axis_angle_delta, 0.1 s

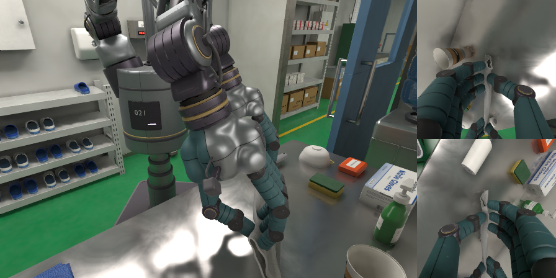R 591 476 144, 6 41 -91, 10 90 41, 4, tips 0 -15 230, 37 14 233, 0 18 234, -37 15 233. L 833 444 143, 4 40 -92, -11 -91 -40, 5, tips 0 15 229, 37 -15 233, 0 -18 234, -37 -15 233. Camera 1198 377 493, -91 -7 -42, -8 100 1

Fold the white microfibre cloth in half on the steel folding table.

right position: -0.6 -4.7 -2.3; rotation: -0.25 0.93 0.28 1.0; gripper: 0.0; thumb: 0.0 0.1 0.0; index: 0.0 0.0 0.0; middle: 0.0 -0.3 -0.1
left position: -0.5 -4.8 -2.2; rotation: 0.84 0.54 0.01 0.5; gripper: 0.2; thumb: 0.0 -0.1 0.0; index: 0.0 -0.1 -0.1; middle: 0.0 0.2 -0.1; ring: 0.0 0.0 0.0
